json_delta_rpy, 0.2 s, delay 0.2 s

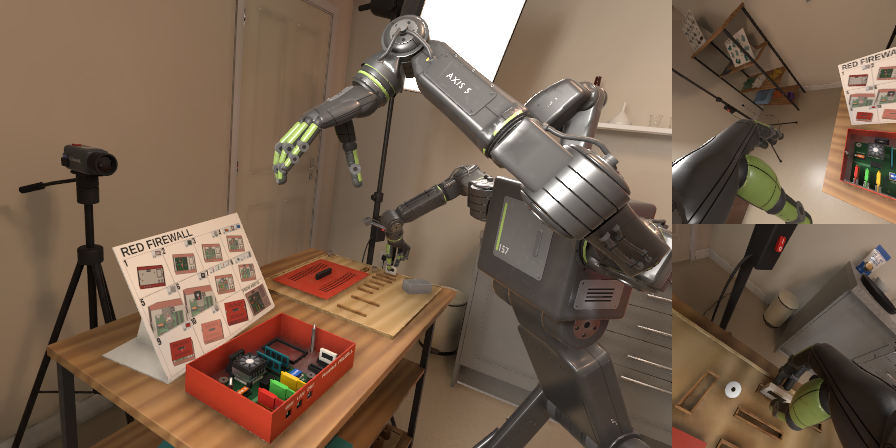R 102 -649 45, 2 1 -100, -70 -71 -2, 18, tips 15 30 124, 24 63 126, 6 64 125, -10 40 66, -21 39 59. L 578 120 478, 0 0 -100, -100 0 0, 96, tips 15 12 123, 21 -106 124, 4 -106 125, -13 -107 122, -28 -104 102. Base. Camera 708 723 568, -25 -93 -25, -97 23 11

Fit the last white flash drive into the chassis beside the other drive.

{"right": {"grip": 0.04, "thumb": {"thumb_x": 0.0, "thumb_y": 0.9, "thumb_z": 0.0}, "index": {"index_x": 0.1, "index_y": -1.4, "index_z": 0.2}, "middle": {"middle_x": 0.0, "middle_y": -1.7, "middle_z": 0.1}}}
